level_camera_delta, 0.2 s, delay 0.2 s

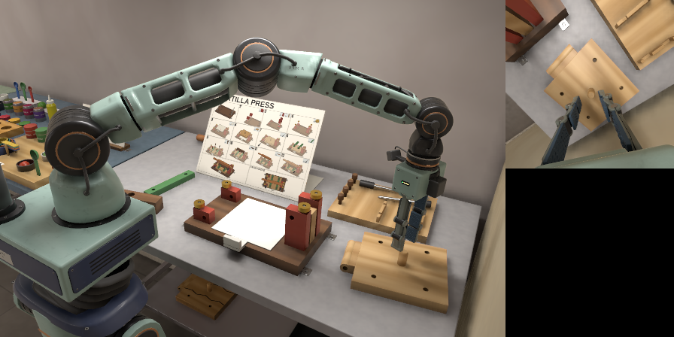R 341 547 738, -1 100 0, 79 1 62, 41. Base. Camera 1500, 0 45 89, 100 0 0

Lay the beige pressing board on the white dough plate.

R503500500500500499500 B500500500
